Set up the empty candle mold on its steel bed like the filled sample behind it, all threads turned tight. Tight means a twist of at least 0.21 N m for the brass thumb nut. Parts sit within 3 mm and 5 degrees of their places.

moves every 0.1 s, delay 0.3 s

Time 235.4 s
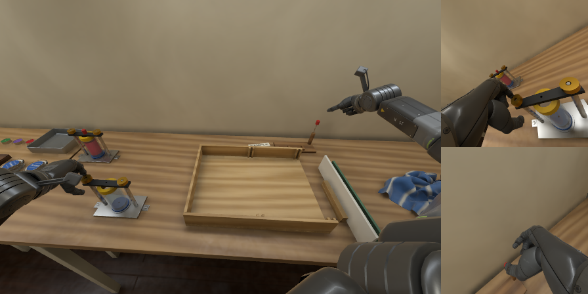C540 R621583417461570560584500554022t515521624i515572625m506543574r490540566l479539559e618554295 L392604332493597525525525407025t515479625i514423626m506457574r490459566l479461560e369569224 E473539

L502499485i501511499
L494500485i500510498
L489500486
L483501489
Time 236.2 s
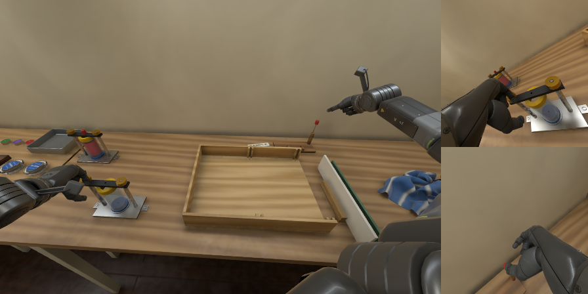C540 R621583417461570560584500554022t515521624i515572625m506543574r490540566l479539559e617554295 L395604326494597525524526406018t515479625i517435624m506457574r490459566l479461560e367569220 E473539

L491500509
L498499511
L503499511i500499500
L508499510
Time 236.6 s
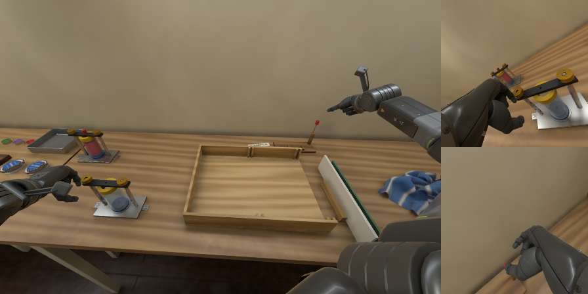C540 R621583417461570560584500554022t515521624i515572625m506543574r490540566l479539559e617554295 L389604326494597525525526407021t515479625i515431625m506457574r490459566l479461560e367568218 E473539

L512499508i501499500
L517499505
L520499501i502502499
L519499496i502505499
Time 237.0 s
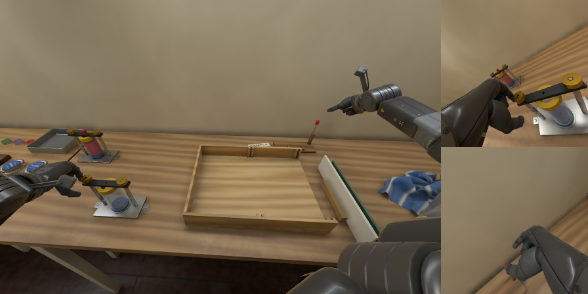C540 R621583417461570560584500554022t515521624i515572625m506543574r490540566l479539559e617554295 L389604330493597524525525407022t515479625i514428626m506457574r490459566l479461560e368569222 E473539

L515499491i502508499e499498499
L508499487i501510499
L501499485i501510499
L494499485i500508499
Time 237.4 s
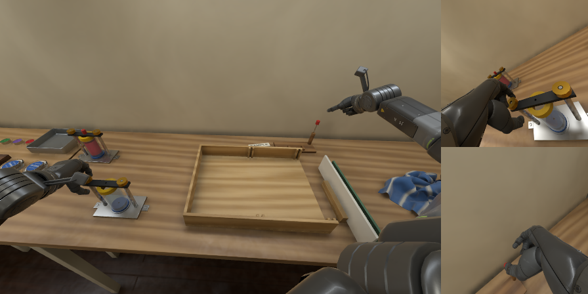C540 R621583417461570560584500554022t515521624i515572625m506543574r490540566l479539559e617554295 L395604331493597525525526407025t515479625i515421626m506457574r490459566l479461560e369570225 E473539

L489500487
L484500489
L480500492i498499500
L480501497i498496501
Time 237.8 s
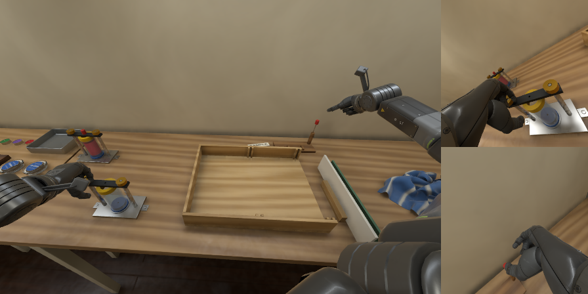C540 R621583417461570560584500554022t515521624i515572625m506543574r490540566l479539559e617554295 L397604328494597525524526406021t515479625i517430625m506457574r490459566l479461560e368569223 E473539

L481501502i498494501
L486501506i498492501
L490500509i498492501
L498500511
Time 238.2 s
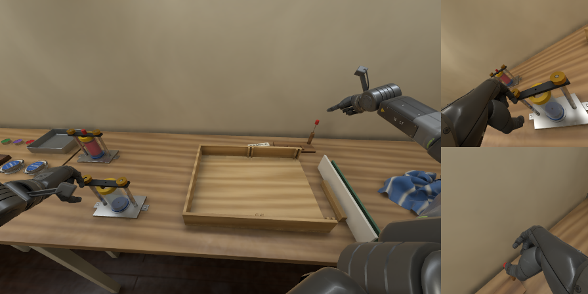C540 R621583417461570560584500554022t515521624i515572625m506543574r490540566l479539559e617554295 L392604325494597525524526407018t515479625i516435624m506457574r490459566l479461560e366568218 E473539

L503499511i500499500
L508500510
L512499507i501501500
L516499504i501502500
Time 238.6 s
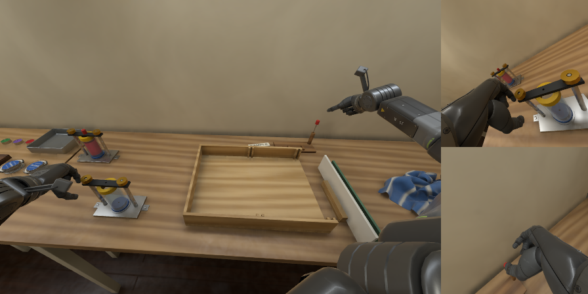C540 R621583417461570560584500554022t515521624i515572625m506543574r490540566l479539559e617554295 L388604328494597525525525406022t515479625i514427625m506457574r490459566l479461560e367568220 E473539

L519499501
L519499496i502507500
L515499491i502509499
L508499487i502511499
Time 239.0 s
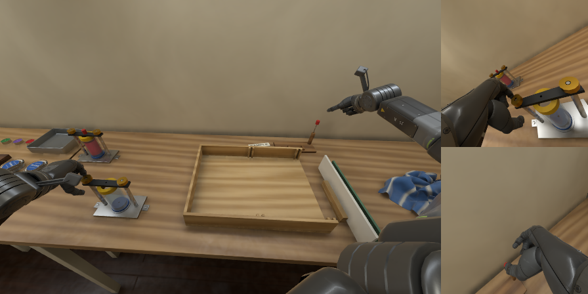C540 R621583417461570560584500554022t515521624i515572625m506543574r490540566l479539559e618554295 L392604331493597525525526407025t515479625i514423626m506457574r490459566l479461560e369569224 E473539

L501500485i501511499
L494500485i500509499
L489501486e496494487
L483501488
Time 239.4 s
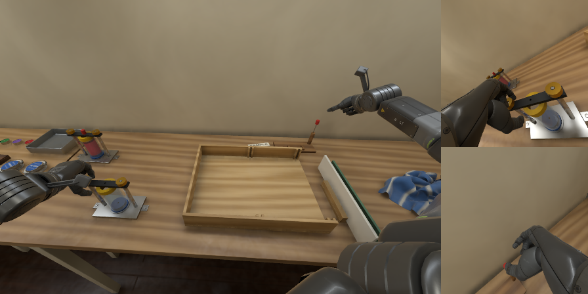C540 R621583417461570560584500554022t515521624i515572625m506543574r490540566l479539559e617554294 L397604330494597525524526407024t515479625i516425626m506457574r490459566l479461560e368570224 E473539

L480500492
L480500497i498496500
L482500502i498494501
L486500506i498492501
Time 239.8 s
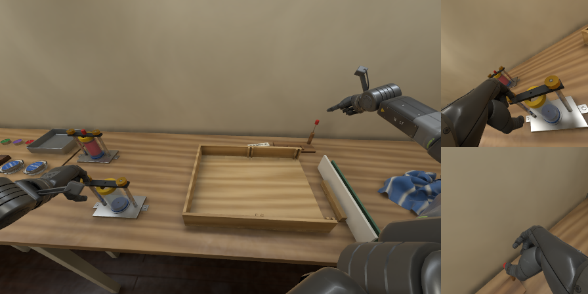C540 R621583417461570560584500554022t515521624i515572625m506543574r490540566l479539559e617554295 L395604326494597525524526406019t515479625i517435624m506457574r490459566l479461560e367569220 E473539

L491500509
L498500511i500497500
L503500511
L508499511
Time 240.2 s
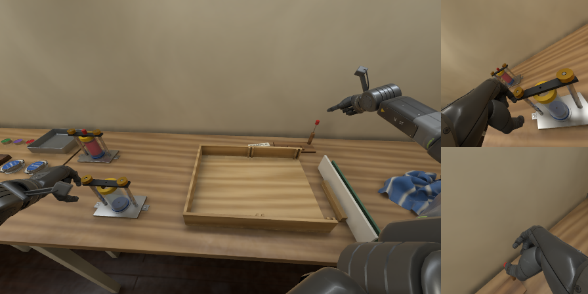C540 R621583417461570560584500554022t515521624i515572625m506543574r490540566l479539559e617554295 L389605326494597525525526407021t515479625i515431625m506457574r490459566l479461560e367568218 E473539

L511499511
L510499508
hold
hold
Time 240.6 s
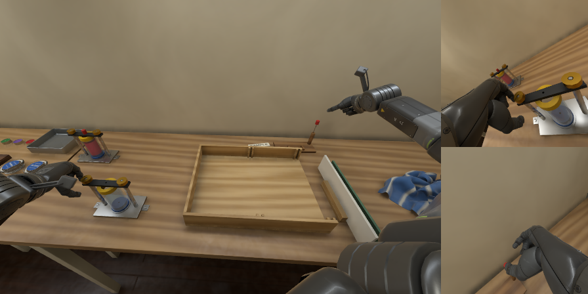C540 R621583417461570560584500554022t515521624i515572625m506543574r490540566l479539559e617554295 L389605330493597525525525407022t515479625i514428625m506457574r490459566l479461560e368569222 E473539

Li501503500
Li501504500
L504500497
L510500495i501505500
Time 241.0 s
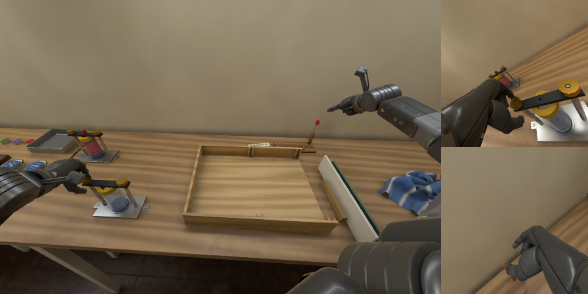C540 R621583417461570560584500554022t515521624i515572625m506543574r490540566l479539559e617554295 L392605333493597525525526407023t515479625i514425625m506457574r490459566l479461560e369569225 E473539

L515499493i501506500
L514499491i501508499
L511499488i501510499
L505500486i501511498
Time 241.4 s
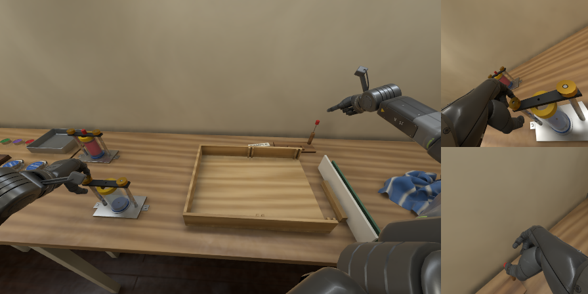C540 R621583417461570560584500554022t515521624i515572625m506543574r490540566l479539559e617554295 L393605332494597525525526407024t515479625i515424626m506457574r490459566l479461560e369570225 E473539

L498500484i500510498
L491500485
L486500488
L482500491i499500500
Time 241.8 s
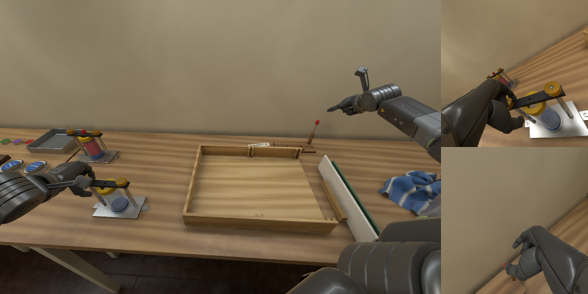C540 R621583417461570560584500554022t515521624i515572625m506543574r490540566l479539559e617554295 L398604329494597525524526406023t515479625i516427626m506457574r490459566l479461560e368570224 E473539

L481500495i498497501
L480500499i498495501
L484500504i498493501
L488500508i498492501
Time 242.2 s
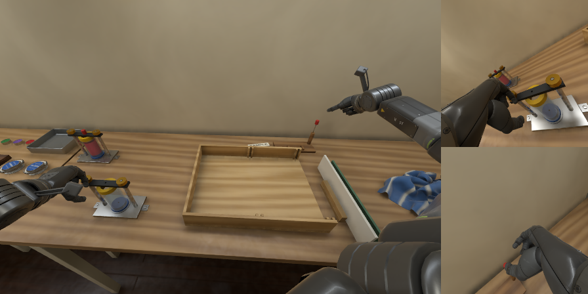C540 R621583417461570560584500554022t515521624i515572625m506543574r490540566l479539559e617554295 L394604326494597525524526406018t515479625i517436624m506457574r490459566l479461560e367570220 E473539

L495500510i500496501e501497509
L500500511
L506500510
L510499509
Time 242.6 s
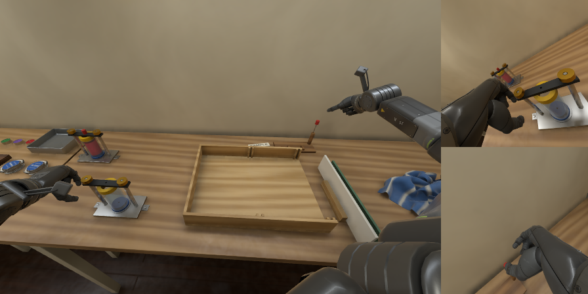C540 R621583417461570560584500554022t515521624i515572625m506543574r490540566l479539559e617554295 L389605326494597525525526407021t515479625i515431625m506457574r490459566l479461560e367569218 E473539

L515499507
L519499504
L519499498i502504499
L517499493i502507499
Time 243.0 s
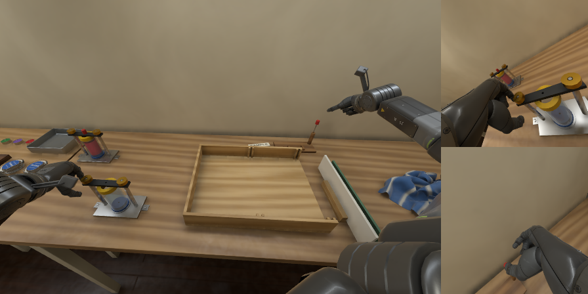C540 R621583417461570560584500554022t515521624i515572625m506543574r490540566l479539559e617554295 L389605330493597525525525407022t515479625i514427626m506457574r490459566l479461560e368569223 E473539

L511499489i502509499
L505499486i501510499
L497499485i500510498
L492499485
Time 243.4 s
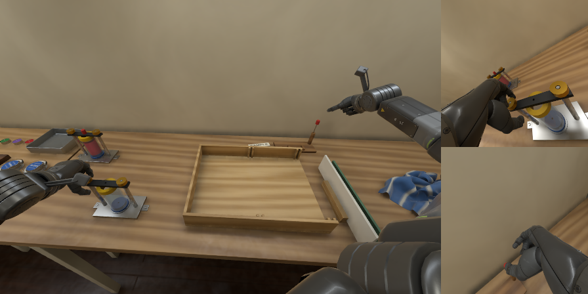C540 R621583417461570560584500554022t515521624i515572625m506543574r490540566l479539559e617554295 L396605331493597525525526407025t515479625i515422626m506457574r490459566l479461560e369570225 E473539

L486500486
L482500487
L484501490i498498501
L490501495i498496501
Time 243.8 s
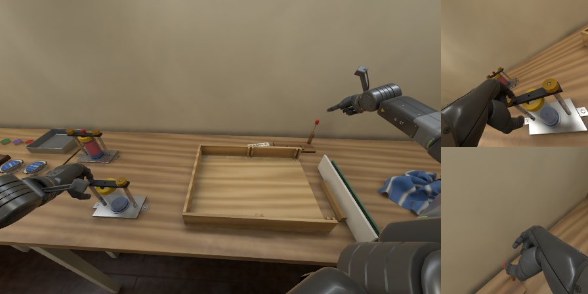C540 R621583417461570560584500554022t515521624i515572625m506543574r490540566l479539559e617554295 L397604327494597525524526406020t515479625i517431624m506457574r490459566l479461560e367570222 E473539

Li499495501
Li500496501
hold
L499499499i500497501
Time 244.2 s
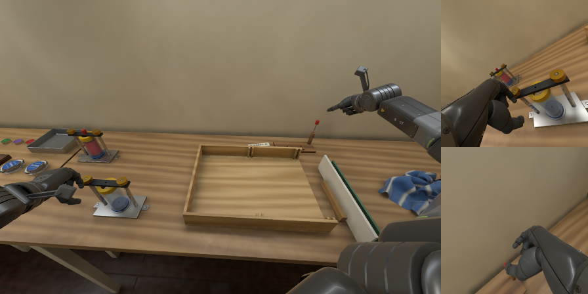C540 R621583417461570560584500554022t515521624i515572625m506543574r490540566l479539559e617554295 L392605324494597525525526407020t515479625i515432625m506457574r490459566l479461560e367569217 E473539

L498499501
L496499503i500497500
L496499505
L495500506i499494500
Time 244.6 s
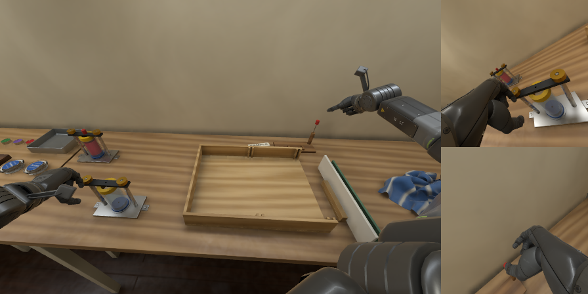C540 R621583417461570560584500554022t515521624i515572625m506543574r490540566l479539559e617554295 L392605324494597525525526407021t515479625i515429625m506457574r490459566l479461560e367569218 E473539

L495500507
L494500507i499490502
L496500508i499489502
L498500509i499488502
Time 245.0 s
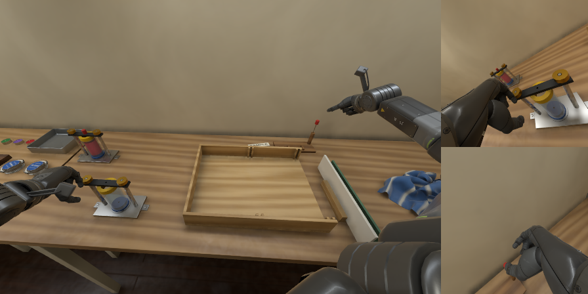C540 R621583417461570560584500554022t515521624i515572625m506543574r490540566l479539559e617554296 L391605326493597525525526407019t515479625i516434624m506457574r490459566l479461560e367569219 E473539

L500500509i500490501
L502500508i500492500
L504499506
L504499505i501500500
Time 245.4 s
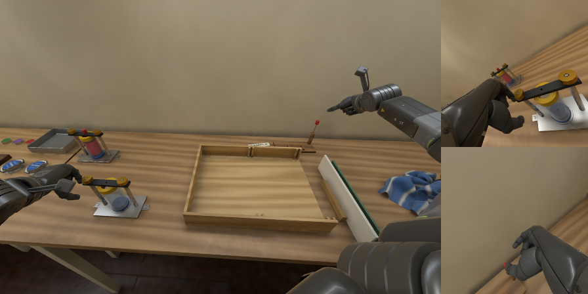C540 R621583417461570560584500554022t515521624i515572625m506543574r490540566l479539559e618554296 L389605328493597525525526407023t515479625i514426626m506457574r490459566l479461560e368569220 E473539

L505499504i501503500
L504499503i501505500e501497506
L505499502i501506500
L505499501i501507499
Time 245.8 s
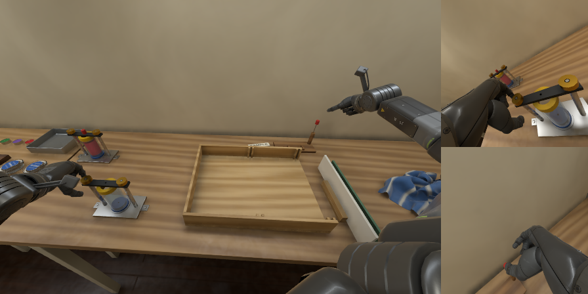C540 R621583417461570560584500554022t515521624i515572625m506543574r490540566l479539559e617554295 L390605330494597525525526407026t515479625i514419626m506457574r490459566l479461560e368569222 E473539

L507500500i501508499
L508500499i502509499
L509499497i502510499
L509499496i502511499
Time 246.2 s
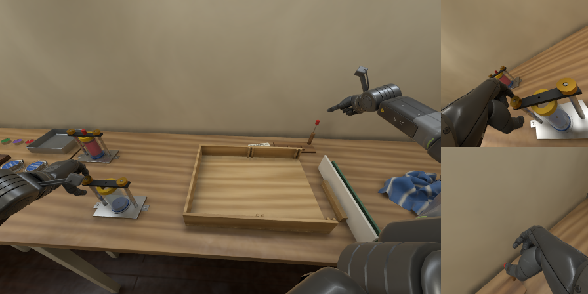C540 R621583417461570560584500554022t515521624i515572625m506543574r490540566l479539559e617554295 L392605332493597525525526407025t515479625i514422626m506457574r490459566l479461560e369569224 E473539

L508499494i502512499
L508499493i502514498
L507499491i502516498
L506500490i502518497
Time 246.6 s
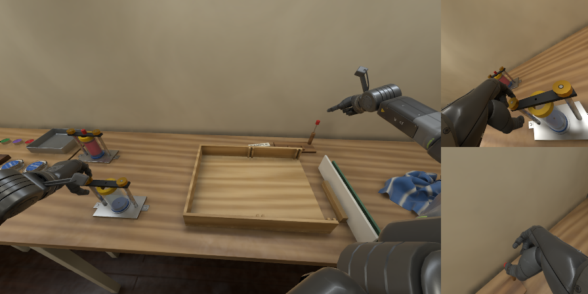C540 R621583417461570560584500554022t515521624i515572625m506543574r490540566l479539559e618554295 L395605332493597525525526407026t515479625i515421626m506457574r490459566l479461560e369569225 E473539

L497499498i501519497
L492499501500499500500i500516497
hold
Li499504499
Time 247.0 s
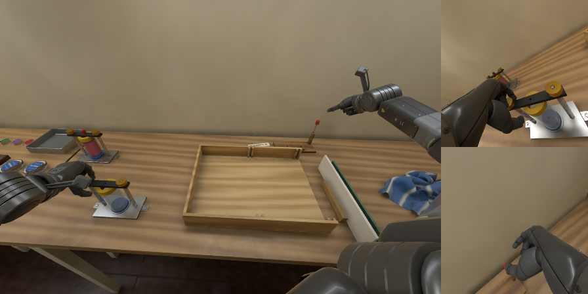C540 R621583416461570560584500554022t515521624i515572625m506543574r490540566l479539559e617554294 L397605330494597525524526406023t515479625i517426625m506457574r490459566l479461560e368570224 E473539

Li498501500
Li498499500
L495499496499498501500t500502500i497495501
L500496492497498500500t500503500i497492501
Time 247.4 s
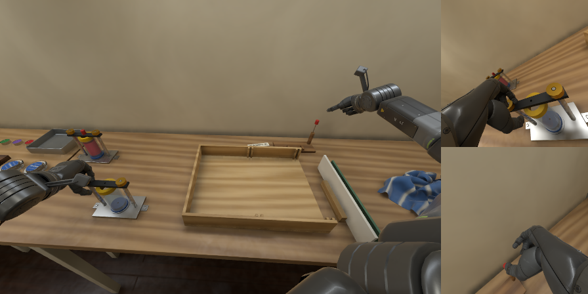C540 R621583417461570560584500554022t515521624i515572625m506543574r490540566l479539559e617554295 L396605331494597525524526406018t515479625i517437624m506457574r490459566l479461560e368570225 E473539

L504492491494498499500i496491501
L501487492492499498500i497492500
L497484497491499498500i497494500
L491485503491499498500i498495500
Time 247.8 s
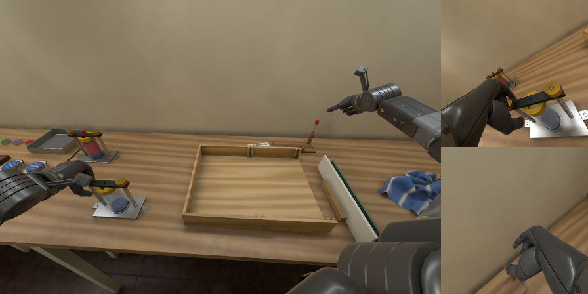C540 R621583417461570560584500554022t515521624i515572625m506543574r490540566l479539559e617554295 L397604330494597523524523406023t515481625i516431625m506457574r490459566l479461560e368570226 E473539

L485490510492499498500
L481497515491500497500i501499500
L481501516491500497500i501501500
L486505511493500498500i501502500
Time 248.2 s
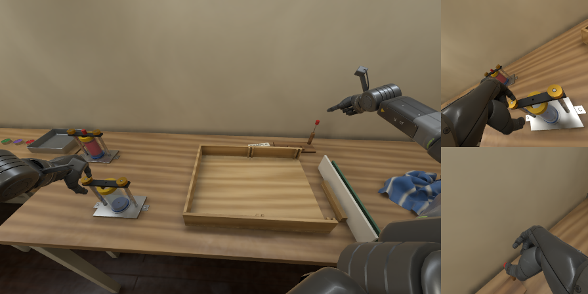C540 R621583417461570560584500554022t515521624i515572625m506543574r490540566l479539559e617554295 L397599330497599511526512404027t515482625i513423625m506457574r490459566l479461560e369566229 E473539

L492507506496500499500
hold
hold
hold
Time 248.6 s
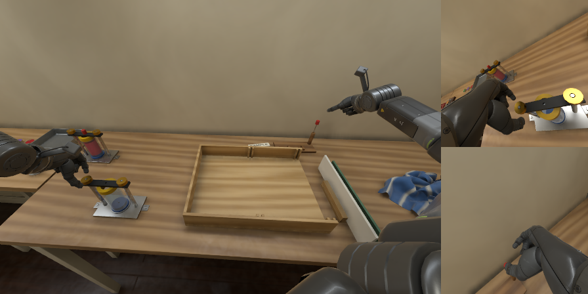C540 R621583417461570560584500554022t515521624i515572625m506543574r490540566l479539559e617554295 L391600335500600501526501403027t515482625i514424625m506457574r490459566l479461560e371564236 E473539

L501502498t500496500i500504500
L503504499t500495500i500505500
L503504499t500495500i500505500
Lt500495500i500505500
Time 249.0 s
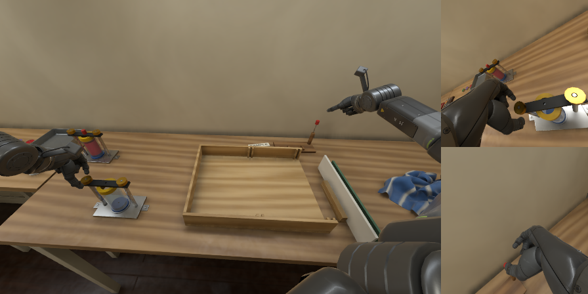C540 R621583417461570560584500554022t515521624i515572625m506543574r490540566l479539559e617554295 L391601335500600500526500403027t515482625i515424625m506457574r490459566l479461560e372564237 E473539

Lt500495500i500505500
Lt500496500i500506500
Lt500495500i500506500
Lt500495500i500501500
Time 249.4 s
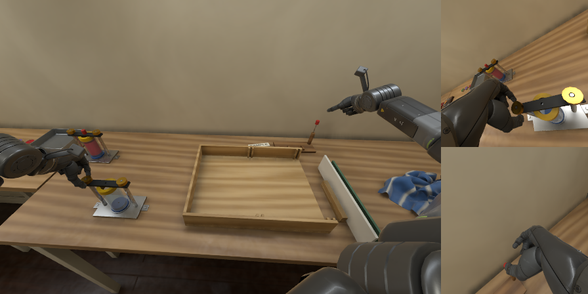C540 R621583417461570560584500554022t515521624i515572625m506543574r490540566l479539559e617554295 L392603335500600500526500403018t515476625i515430625m506457574r490459566l479461560e372565237 E473539

Lt500493498i501508498
Lt501481494i503520493m500500498r500500497l500499498
Lt503470488i505531487m500500497l501500497
L499499499500503500500t504468486i506533485m500500497r500500497l501500497
L499499499500510500500t504468486m500500497r500500497l501499497
L500499499501516500500m500500497r500500497l501500497e498497497
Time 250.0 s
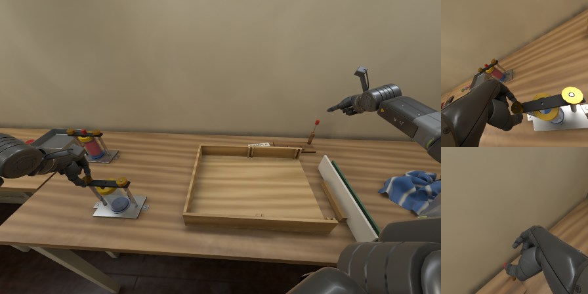C540 R621583417461570560584500554022t515521624i515572625m506543574r490540566l479539559e617554295 L392603335500600500526500403011t515472624i515434625m506457573r490459565l479461559e372565237 E473539

L500498499501518500500t503468487m500500497r500500497l500500498
L500498499500518500500m500500497r500500497l500500498
L500499499500518500500
L501499499500518500500t499469487m500500497r500499497l500499498
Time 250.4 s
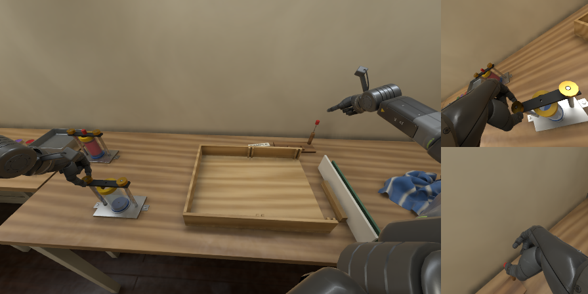C540 R621583417461570560584500554022t515521624i515572625m506543574r490540566l479539559e617554295 L391603335500600500512500401010t517471624i515435625m506456569r490459561l479461555e371565236 E473539

L501499499500518500500
L501499499500516500500m500500497l500499498
L501499499500512500500
L501499498500509500500t496469487i506533486m500499498r499499499l500499499
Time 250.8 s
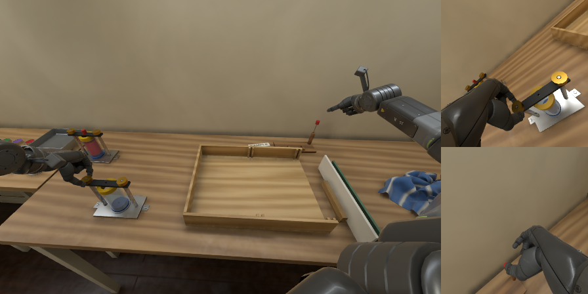C540 R621583417461570560584500554022t515521624i515572625m506543574r490540566l479539559e617554295 L391603335500600500489500401010t520470624i515435625m506456566r490459558l479460553e371564235 E473539

L500499498500507500500
L500499498500507500500
L500499498500506500500
L500499498500506499500
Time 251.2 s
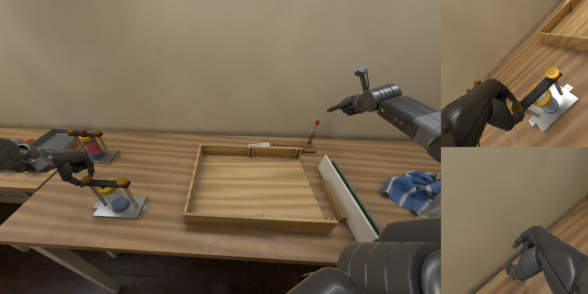C540 R621583417461570560584500554022t515521624i515572625m506543574r490540566l479539559e617554295 L392603335499600500474500403010t520471624i515435625m506456563r490458556l478459551e372565236 E473539

L500499498500506500500
L500499498500507500500t494469487i506533485r500499499
L500499498500507500500
L500499498500507500500
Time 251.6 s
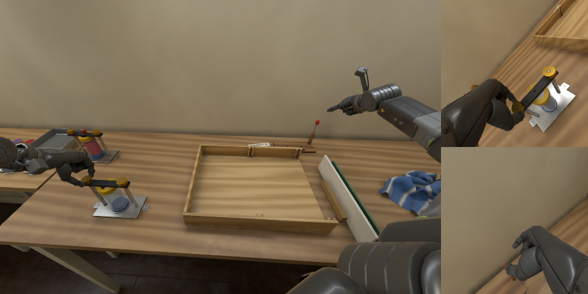C540 R621583417461570560584500554022t515521624i515572625m506543574r490540566l479539559e617554295 L392603335500600500467500406011t520471624i515435625m506456563r490458556l478459551e372565236 E473539

L500499498500507500500
L499499498500499500500
hold
Lt493469487i506534484
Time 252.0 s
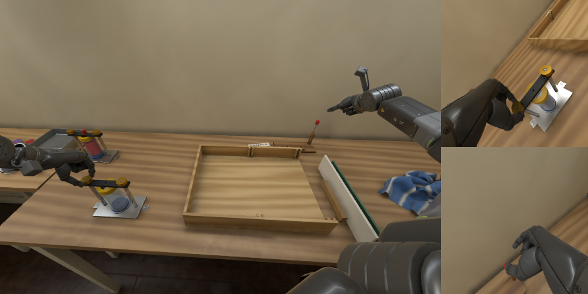C540 R621583417461570560584500554022t515521624i515572625m506543574r490540566l479539559e617554295 L391603335500600501460500408011t520471624i515435625m506456563r490457556l478458551e372566237 E473539

L499499499500500500500
hold
L499499498500502500500
L500499498500505500500
L500499499500509499500t493469487
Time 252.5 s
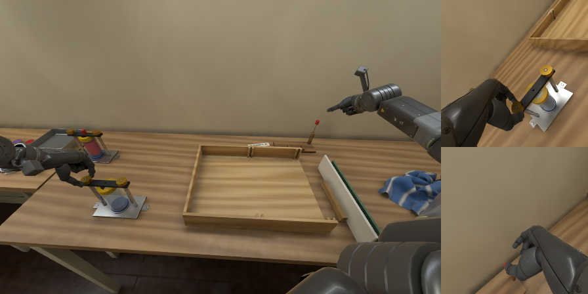C540 R621583417461570560584500554022t515521624i515572625m506543574r490540566l479539559e617554295 L391603335500600500462500407011t519471624i515435625m506456563r490457556l478458551e372566237 E473539

L500499499500514499500
L500499498500518500500
L500499498500519500500t492469487
L500499498500519500500
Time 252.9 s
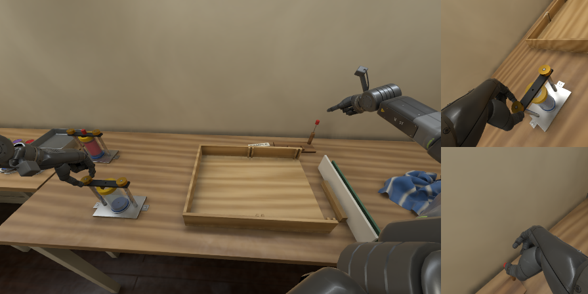C540 R621583417461570560584500554022t515521624i515572625m506543574r490540566l479539559e617554295 L391603335500600501458500409011t519471624i515435626m506456563r490457556l478458551e372566237 E473539

L500499498500519500500
L500499498500518500500t491469487
L499499498500514500500
L500499498500500500500
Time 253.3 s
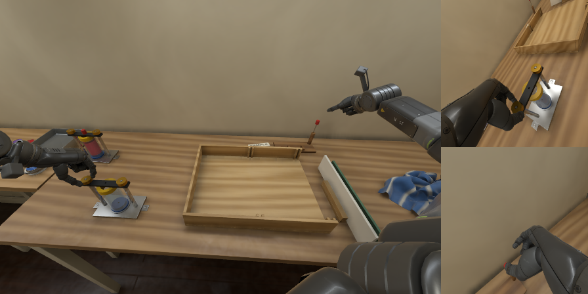C540 R621583417461570560584500554022t515521624i515572625m506543574r490540566l479539559e617554295 L392603335500600501436501423011t520471624i515434626m506456563r490457556l478458551e374567241 E473539

Lt489469486i506535483
L499499498
hold
hold
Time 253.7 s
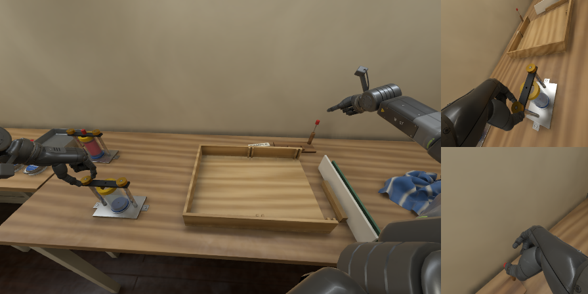C540 R621583417461570560584500554022t515521624i515572625m506543574r490540566l479539559e617554295 L392603335500600501430501429011t520471624i515435625m506456563r490457556l478458551e376567244 E473539

L500499498500500500500t492470487i506534484
L500498498500496500500t495486496i503517495
L500498498500492500500t500501500i501500500
L499497498500493500500i500499500
L500496498t500501500i500498500
L500495498t500502500i500499500
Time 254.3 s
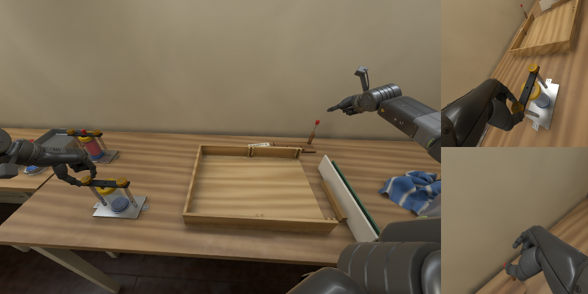C540 R621583417461570560584500554022t515521624i515572625m506543574r490540566l479539559e617554295 L392603335500600501433501426011t519471624i515435625m506456563r490457556l478458551e375567243 E473539

L500494498t500503500i501498500
Lt498506500i500495500m500501505r500501502l500501501
Lt497505500i500495499m500501506r500502506l501502505
L499499499t497503500i500498499m500500506r500501504l500501504
